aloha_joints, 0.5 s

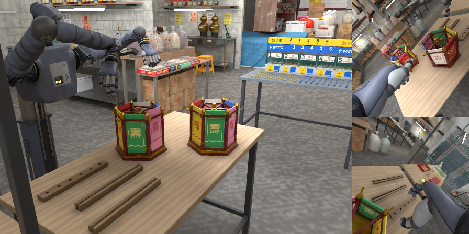R joints 127 12 -117 97 98 -106 142, 510 -118 329, 5 -11 -99, 32 -94 12, 66, tips 15 6 124, 23 88 126, 7 87 125, -10 40 66, -22 39 60. L joints 141 82 -119 116 103 -70 3, 455 333 351, 0 0 -100, -86 51 0, 0, tips 64 -96 80, 22 -63 93, 5 -64 98, -12 -60 93, -30 -54 80. Torso joints 729. Base. Camera 1205 -1152 652, -34 87 -34, 93 36 -1
[2.466, 1.430, -2.080, 2.018, 1.804, -1.215, 0.059, 0.00, 0.064, -0.096, 0.080, 0.022, -0.063, 0.093, 0.005, -0.064, 0.098, -0.012, -0.060, 0.093, -0.030, -0.054, 0.080, 2.215, 0.216, -2.037, 1.696, 1.719, -1.853, 2.484, 0.69, 0.015, 0.006, 0.124, 0.023, 0.088, 0.126, 0.007, 0.087, 0.125, -0.010, 0.040, 0.066, -0.022, 0.039, 0.060, 0.729, 0.000, 0.000, 0.000]

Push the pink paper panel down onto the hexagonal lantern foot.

[2.466, 1.430, -2.080, 2.018, 1.804, -1.215, 0.059, 0.00, 0.064, -0.096, 0.080, 0.022, -0.063, 0.093, 0.005, -0.064, 0.098, -0.012, -0.059, 0.093, -0.030, -0.054, 0.080, 2.171, 0.195, -2.014, 1.632, 1.555, -1.719, 2.201, 0.35, 0.015, 0.023, 0.124, 0.023, 0.071, 0.126, 0.007, 0.070, 0.125, -0.010, 0.040, 0.065, -0.021, 0.039, 0.060, 0.729, 0.000, 0.000, 0.000]
